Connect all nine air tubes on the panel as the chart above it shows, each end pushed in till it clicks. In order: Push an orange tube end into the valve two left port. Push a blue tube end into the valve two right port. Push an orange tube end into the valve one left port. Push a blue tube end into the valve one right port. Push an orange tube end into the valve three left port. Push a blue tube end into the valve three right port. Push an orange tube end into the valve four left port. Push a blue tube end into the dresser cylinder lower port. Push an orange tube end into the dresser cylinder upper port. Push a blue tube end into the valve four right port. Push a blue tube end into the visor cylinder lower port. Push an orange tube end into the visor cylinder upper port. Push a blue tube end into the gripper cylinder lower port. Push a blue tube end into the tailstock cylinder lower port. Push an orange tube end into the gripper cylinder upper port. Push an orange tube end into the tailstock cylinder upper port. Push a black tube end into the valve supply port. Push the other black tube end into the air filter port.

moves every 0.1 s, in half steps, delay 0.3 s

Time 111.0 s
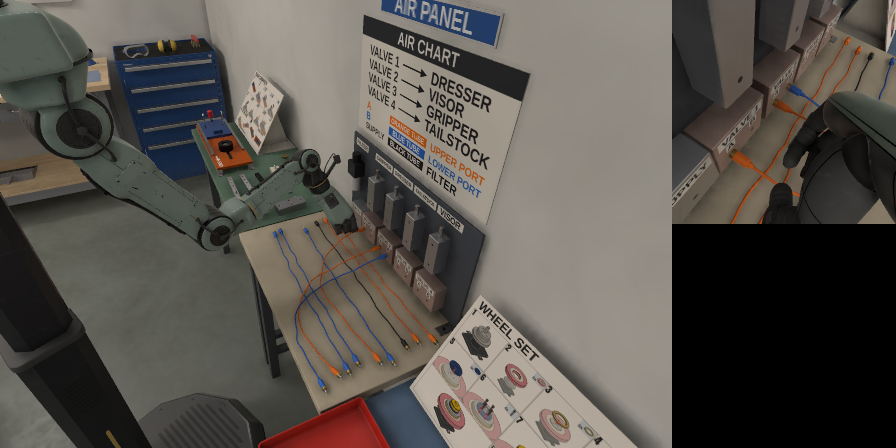C537 R505697513514591538562522425009t522537629i524577631m508552589r487548580e415659450

R434494497500464494500
R435498499500466492500
R435502501500466492500
R438504502500466494500
R439508504500466494500
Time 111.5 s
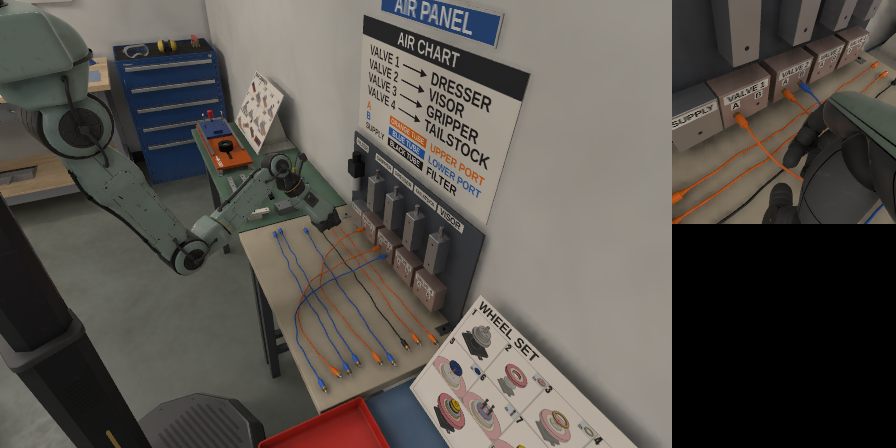C537 R489693512508591541583517447009t522537629i524577631m508552589r487548580e403665440

R441510505500468494500
R443514505498468494500
R445518506498468494500
R448522509500468494500
R448526514500468494500
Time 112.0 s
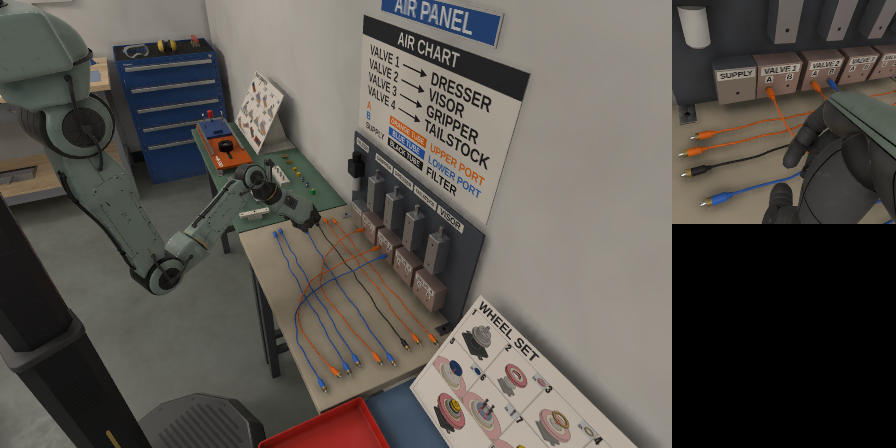C537 R470695513501591541597509479009t522537629i524577630m508552589r487548580e389669425

R453530516500470494500
R456536520501472496500
R467538521501480496500
R475538520501488498500
R484530517502494499500
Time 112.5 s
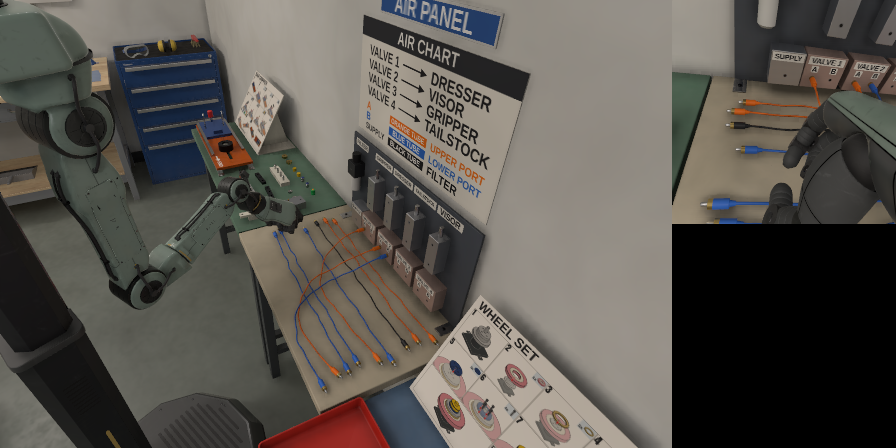C537 R456702516495592539600502509009t522537629i524577630m508552589r487548580e383670416

R493520511
R497510505
R499502502500500500500
hold
R500500500
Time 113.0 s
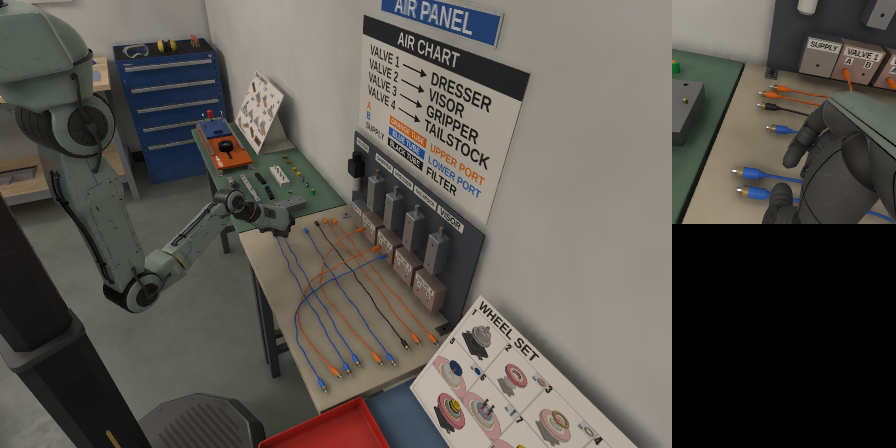C537 R451710520493592539598500517009t522537629i524577630m508552589r487548580e382670415

hold
hold
hold
R501500498
hold
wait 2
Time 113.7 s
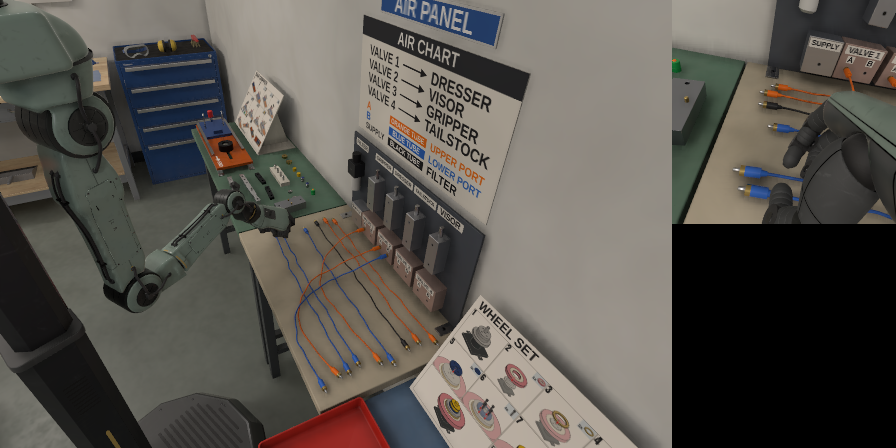C537 R451710520493592539598500517009t522537629i524577631m508552589r487548580e382670415

R495510510502502491500
R489520520502504485500
R488524522503506482500
R489524520504504484500
R493526511502502491500
R497524503
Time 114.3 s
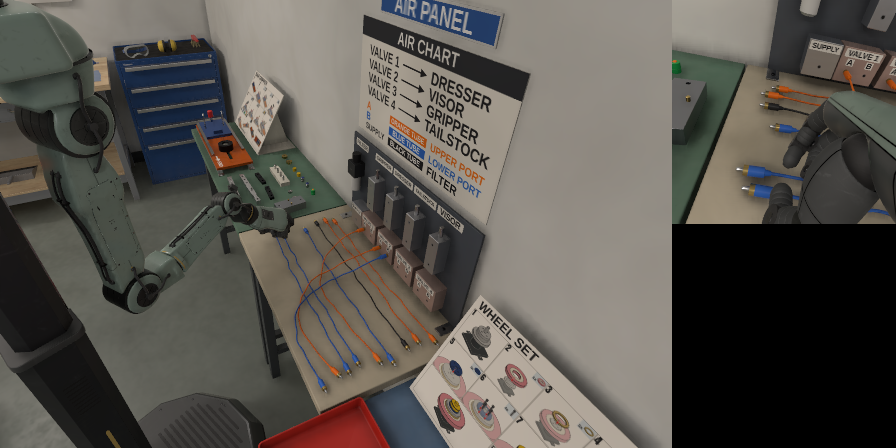C537 R450713523501592540599493515009t522537629i524577630m508552589r487548580e382670415

R496516499
R491508497
R486504494
R484502494
R486504494499500504500
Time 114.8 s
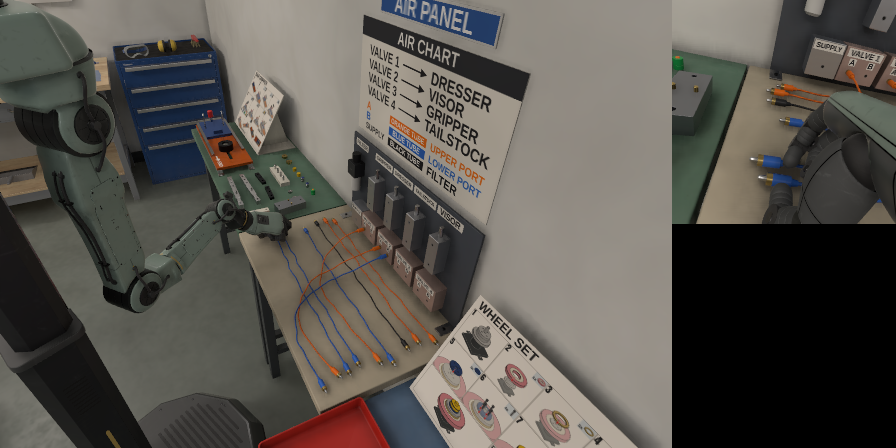C537 R448719525507591540598487514009t522537629i524577630m508552589r487548580e382670414

R488506495499500511500
R493508498499500517500
R496508499498500520500
R498504501498498513500
hold
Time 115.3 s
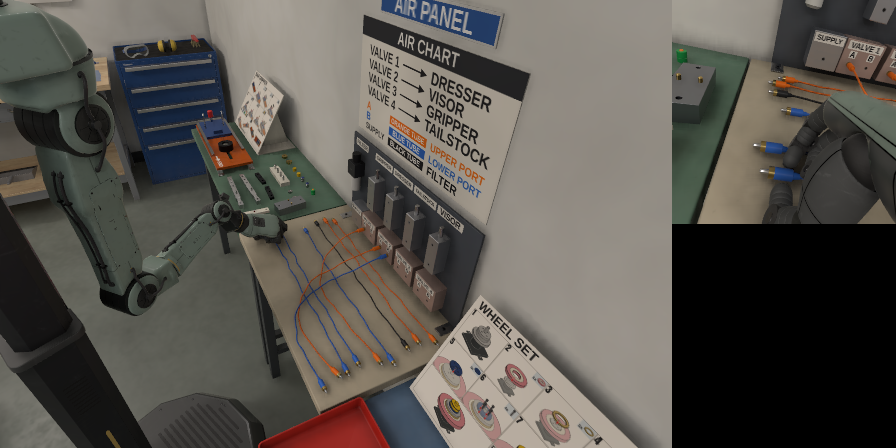C537 R444720524502592540599492513009t522537629i524577630m508552589r487548580e382670413

Rt500499500
hold
Rt499500500i500498500
Rt499504500i500495500
hold
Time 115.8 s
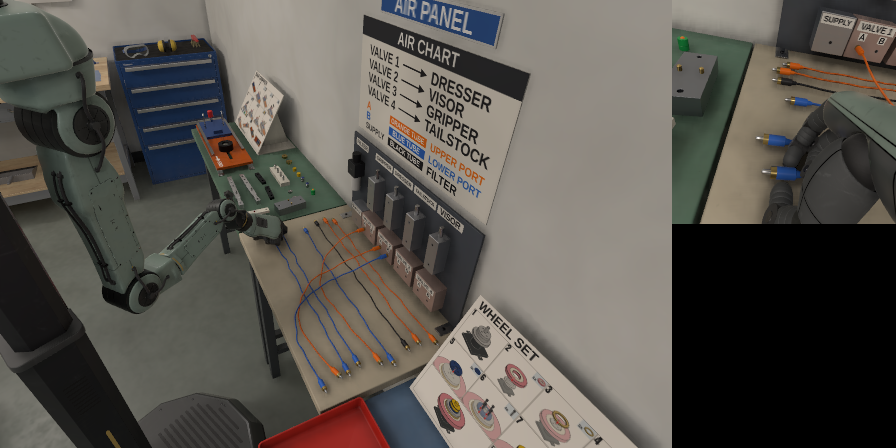C537 R443721524494592539599500514008t523537629i524577631m508552589r487548580e382670414

R501502498t500503500i501495500
Ri500495500
Ri501495500
Rt500499500i500499499
Rt500502499i501498498m500500498r500500498
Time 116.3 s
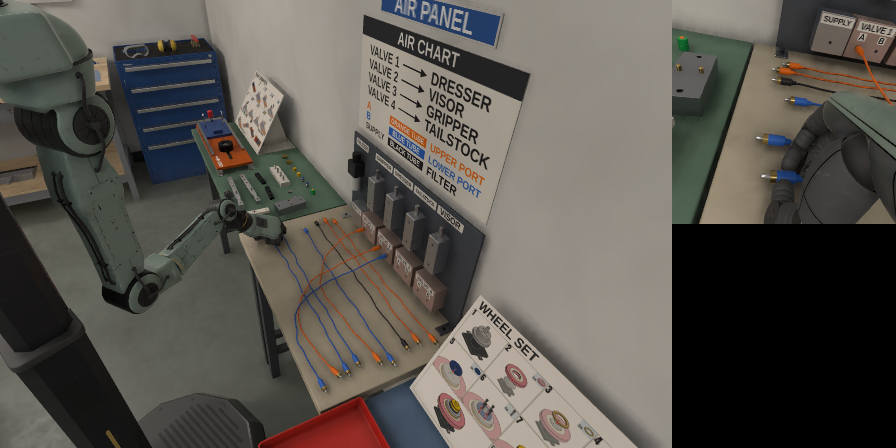C537 R443721523494592539599500514002t522541628i524571631m508552589r487548580e382670414

Rt500505497i501495496m500499496r500500496
Ri501495497
Rt500507498i501494498m500500496r500500496
Rt500504499i500497500m500500496r500500497
Rt500502500i500499501m500500496r500500497
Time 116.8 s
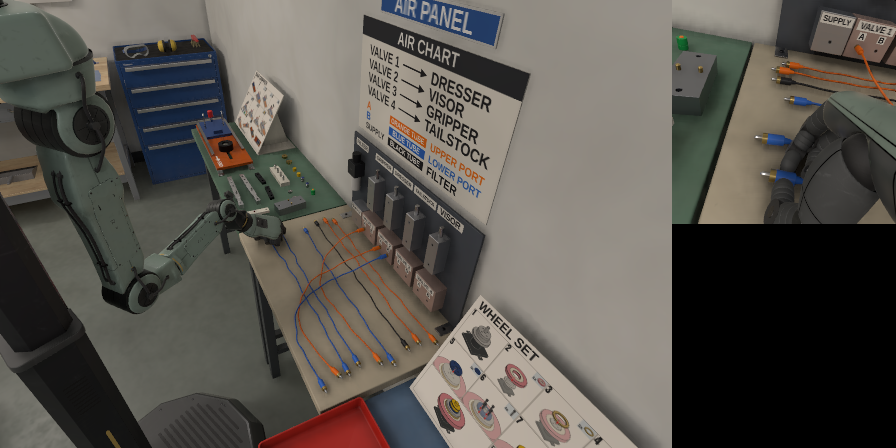C537 R443721523494592539599500514000t523541628i525568629m508552587r487548577e382670414

Rt500502499m500500496r500501497
Rr500501497
R499500502i500498499m500501498r500501498
Rt500503499i501496499r500501499
R501494502500502500500m500501499
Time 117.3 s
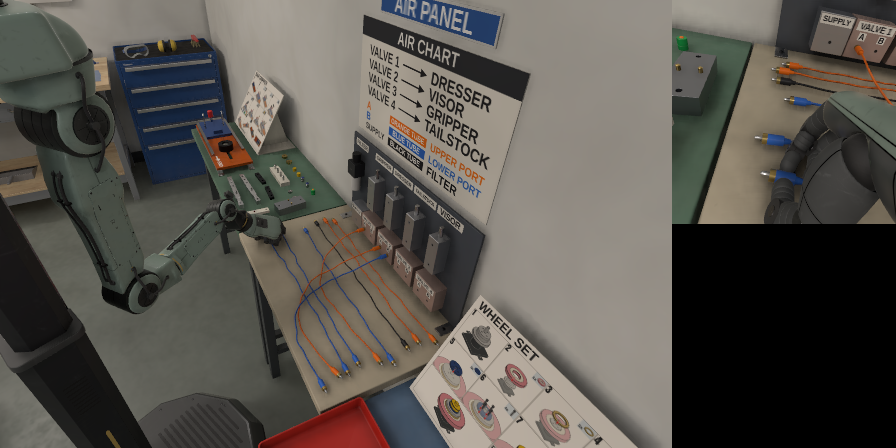C537 R443721523494592539599500514000t523541628i525569631m508552580r487549571e382670414

R502484499501504502500
R504472501501506502500
R507462502500508500500
R511452501501512502500
R513442500501518502500
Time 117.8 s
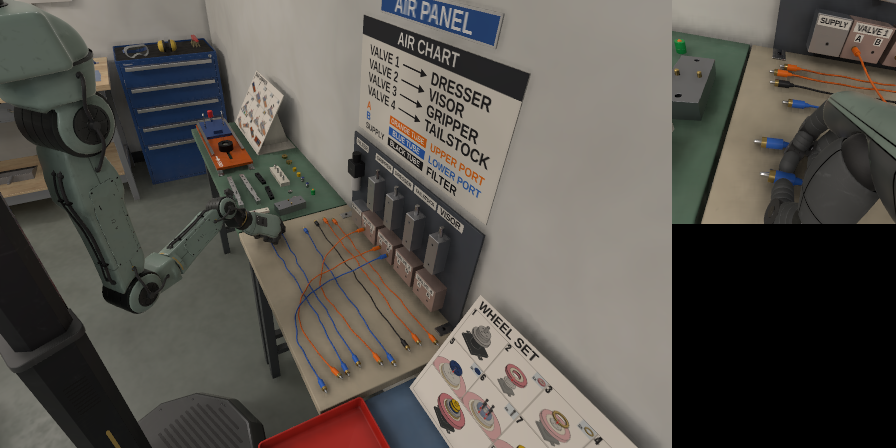C537 R444717523495592539599501511000t523541628i525568631m508553579r487550570e382670415

R518432499499526504500t500504498i500496498
R524426495500532506500t500505498m500501499r500501499
R531422493501534504500t500506497i500495497m500501498r500501498
R539424490499534504500t500507497i501494497
R546430486500534506500
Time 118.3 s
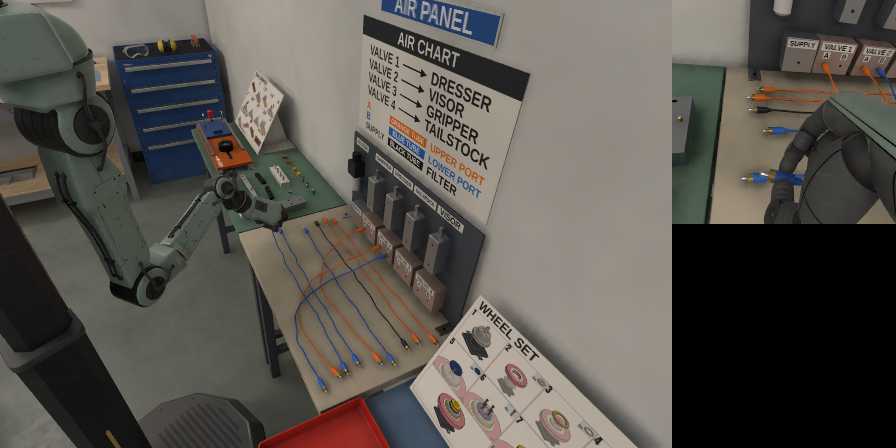C537 R448703523499591541600503494000t523541628i525568631m508553578r487550570e384670419

R551436482502534506500t501507497i501494497m500500499
R558446478499534504500t501508497i502493497
R564454476499534504500
R572466474499536504500r500501499
R577476472499536504500
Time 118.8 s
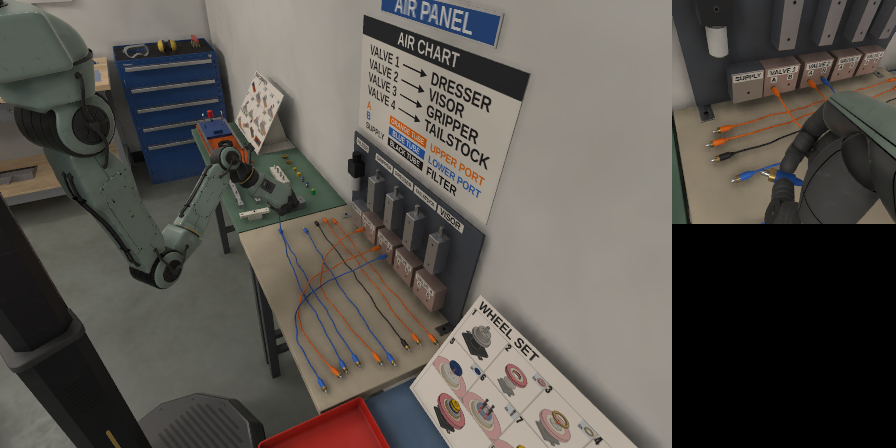C537 R460684519508591541592509463000t523542628i525568631m508554576r487551568e391669432

R579490470501536504500
R579504470501536504500
R575516473499534504500t500507497i500493497
R572524476499534504500t500508496i500493496
R569534479501534504500
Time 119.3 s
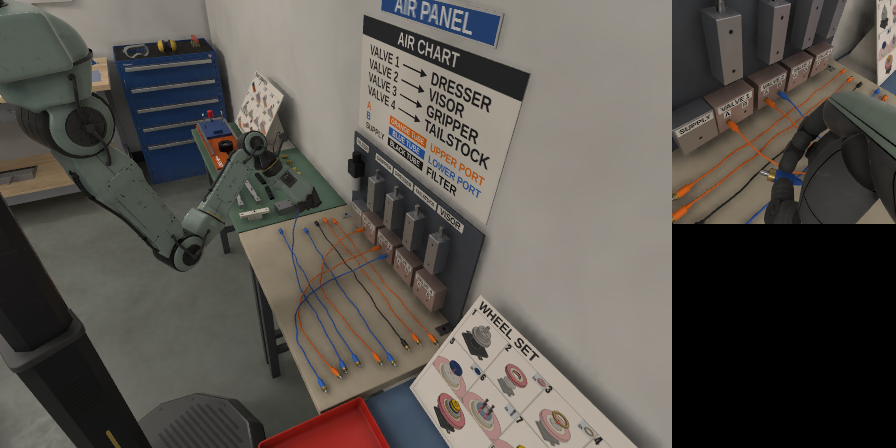C537 R480677511517591538574513435000t523542629i526568631m508554576r487552567e401665444

R566542482501532504500t501508496
R562552485501528502500
R561560488501522502500
R558566491501514502500
R553568495
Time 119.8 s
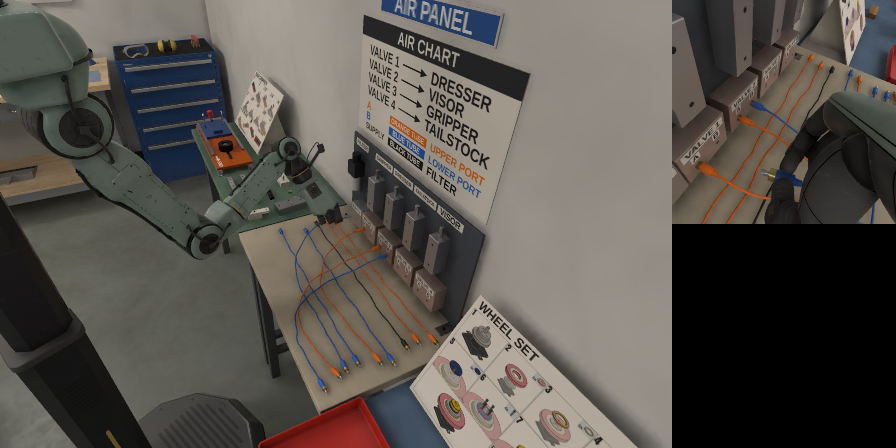C537 R502688505525592532548517414000t523542629i525567631m508554576r487552567e415659451

R543564497
R534556502
R520542504
R512528505
hold
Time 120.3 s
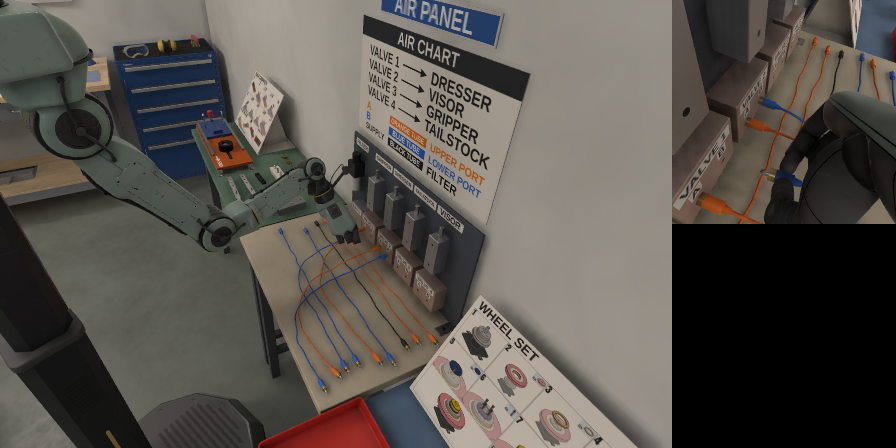C537 R515704503525592530542518411000t523542629i525567631m508554576r487552567e421656453

R500504500t500507497i501494497
Rt500506497i501495498
Rt500504498i501497499
R500500500500502500500t500505498i501496498m500500501r500499502
R506500505501506498500t500507496i501493496
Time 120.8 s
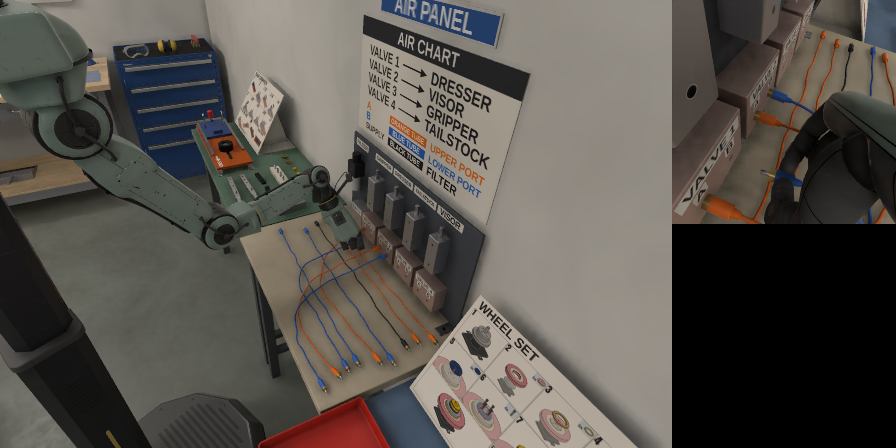C537 R517710504526592530542518411000t523542629i525567631m508554576r487552567e423654454

R514498511501510498500t501508496i501492496r500499501
R519500513501516498500t501509496r500500499
R521500515501518498500t501510496i502491496m500500499
R518500511499512498500t501509496i502492496
R513498509499506498500t501510495i502490495
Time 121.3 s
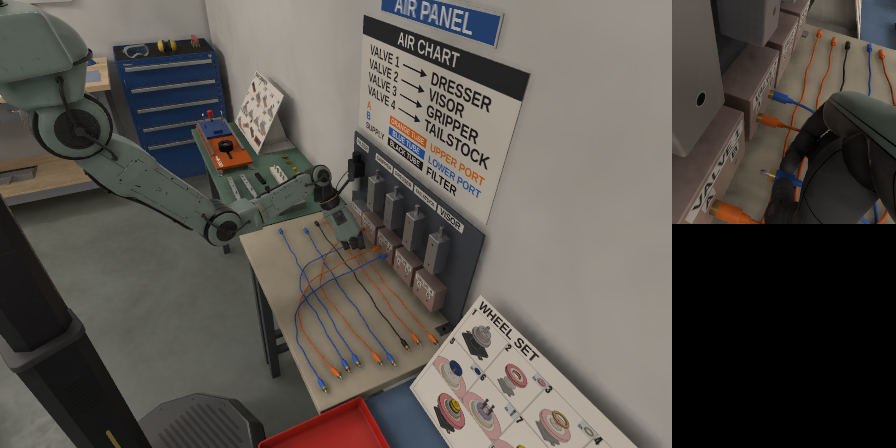C537 R520710505530591529535518408000t523542629i525567631m508554577r487551568e426651457

R510500505t500509496i501492496
R507500504
R507498504
R509500503
R509500503
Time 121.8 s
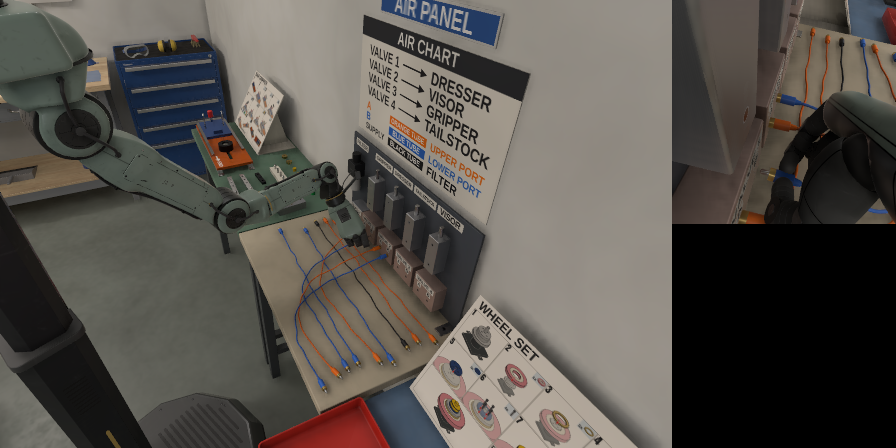C537 R524710508532591527530517406000t523542629i525567631m508554576r487551568e430647461

R507498502
R507498504t502510495i502490495
R509498503t502512494i502489494
R514498504t502514493i502487493
R517498507t503515491i503485491
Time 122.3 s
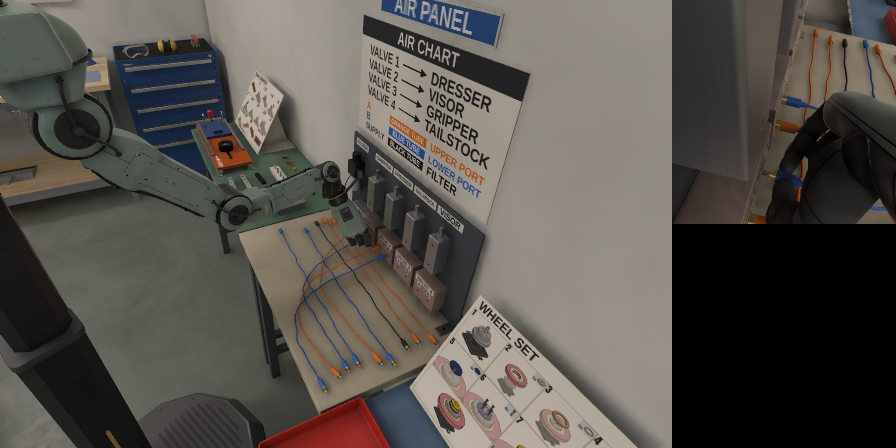C537 R526710508532591527530517406000t522543629i525567631m508554576r487551568e432645462

R519498507t504517490i504484490
R521498506t505518490i504483489
Ri504483490
hold
R507498502
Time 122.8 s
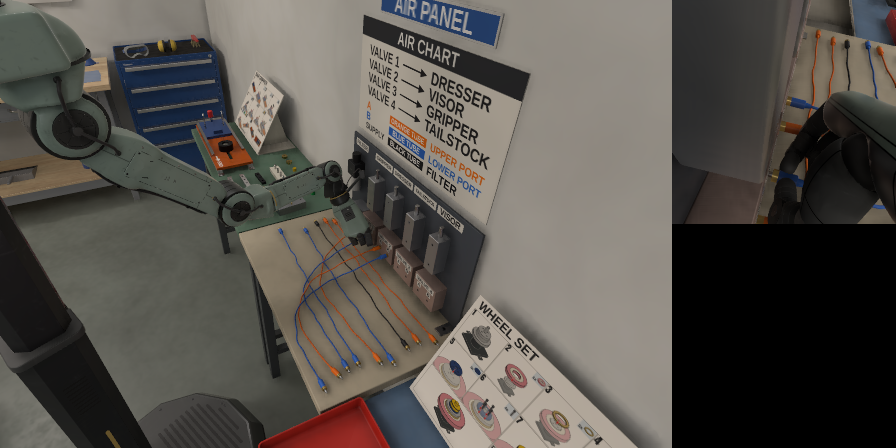C537 R527710509532591527530517406000t520543628i524567631m508554576r487551568e433643463

R502498499
R502500499
hold
hold
R502500501t503509495i502491495
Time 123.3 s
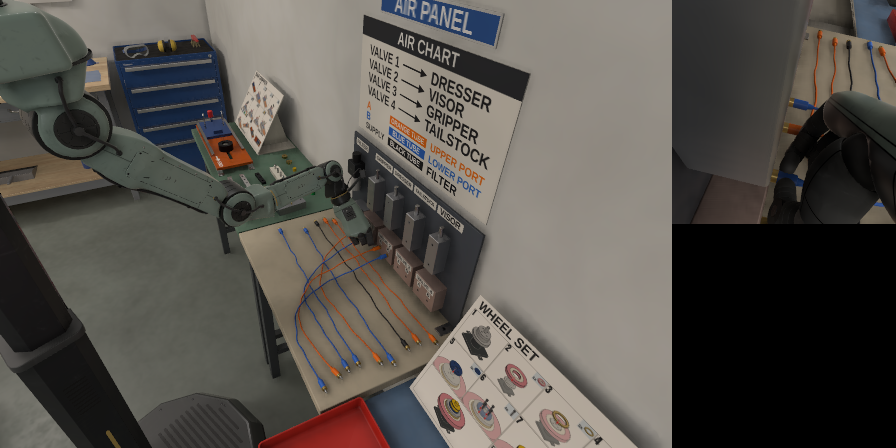C537 R528710509533591527530517406000t521543628i524567631m508554576r487551568e434643463

Rt499500500i500499500
Rt500499500i500501500
Rt500499500
Ri500501500
Rt501499500i500501500
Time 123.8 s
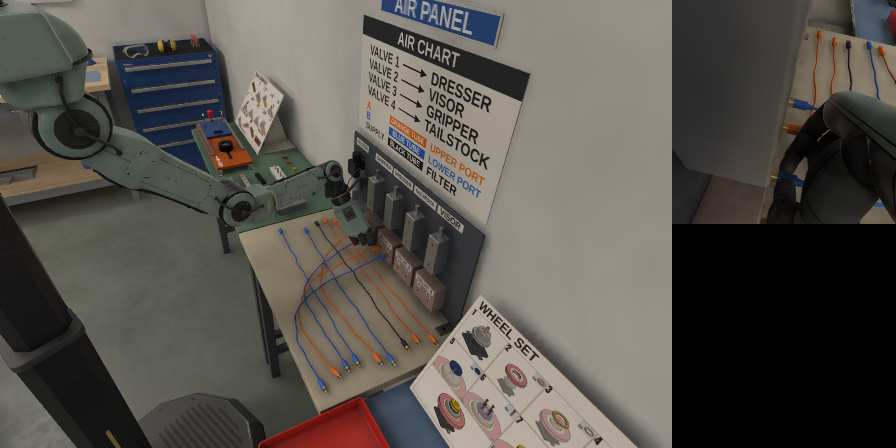C537 R528709509533591527530517406000t520542629i524568632m508554576r487551568e434643464

Rt500495500i499505499m500500501r500500501
R500500500t501491500i499510499m500499506r500498505
Rt501494500i499508499m500498509r500497508
Rt501498500i499503500m500498509r500498508
R498498499t501501500i500499500m500500507r500499506
R495494497
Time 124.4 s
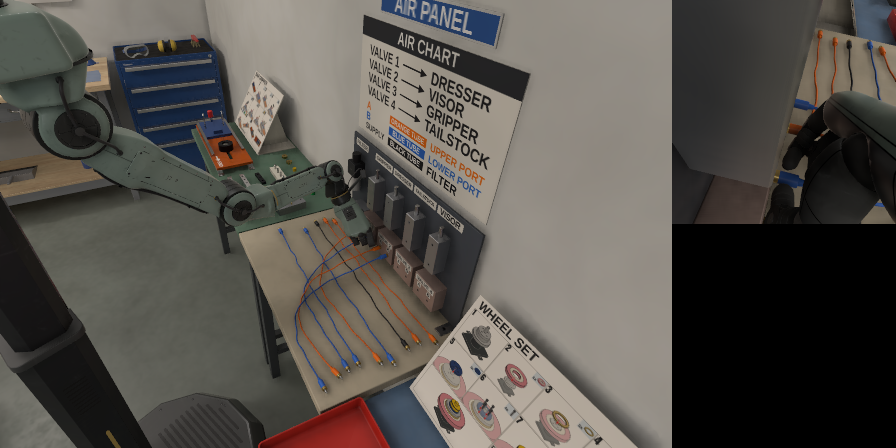C537 R528709509532591527530517406011t521535628i523577631m508553580r487550571e434643464

R492488494t500501500r500500502
R488484489500498500500m500500501
R484480482498494501500
R483478478494488500500
R484476469492480500500
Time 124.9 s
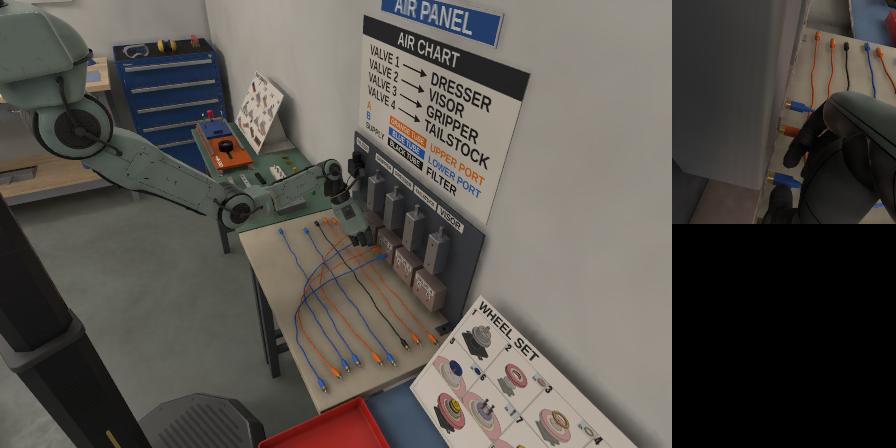C537 R526707508532591527530518406010t522535629i523577630m508552589r487548579e432646462

R487476458490474501500
R493476448487472500500
R499478442485468500500
R505482440486468502500
R511486438488468502500
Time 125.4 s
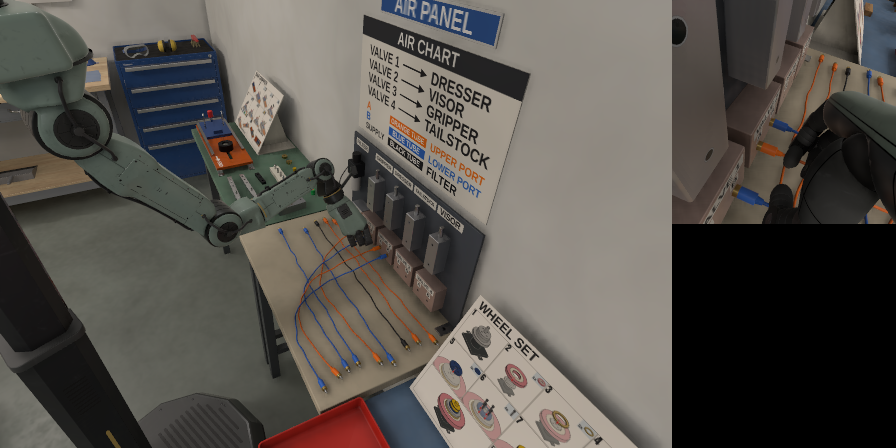C537 R522700498527593526548510413010t522535629i523577630m508552589r487548579e424655452

R513488440487468500500
R516490441485468500500
R517490440486468502500
R519492440488468502500
R521494439487470500500
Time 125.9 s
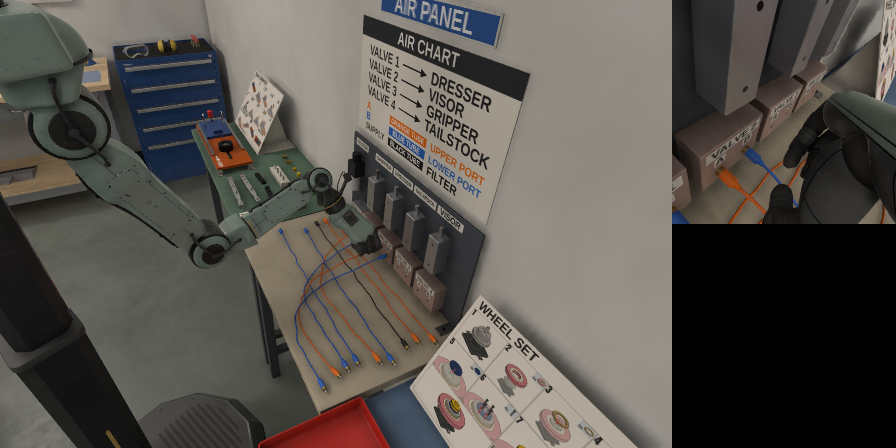C537 R524697483519596521571502429010t522535629i523577630m508552589r487548579e420660442

R522496441487470500500
R522496441488468502500
R524496441488468502500
R524498442489470499500
R525498444489470499500
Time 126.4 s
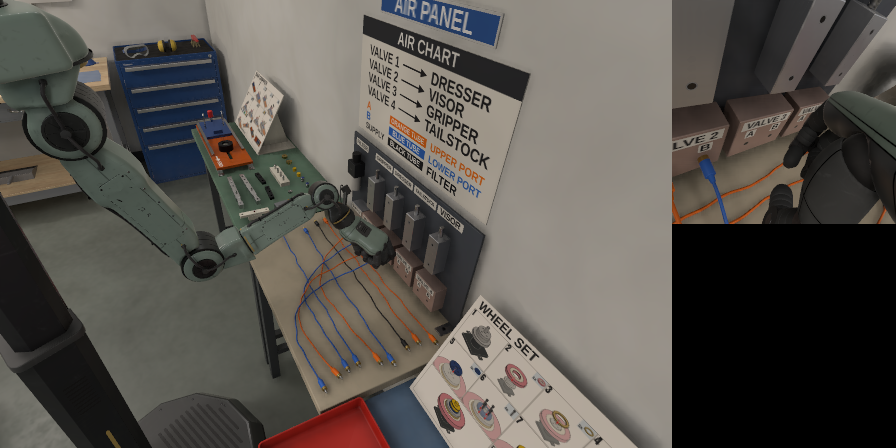C537 R529695466512598513589496454010t522535629i523577630m508552589r487548579e418662434

R527500444489468499500
R527500444489468499500
R527502444489470499500
R531502443487468498500
R531502445487468498500
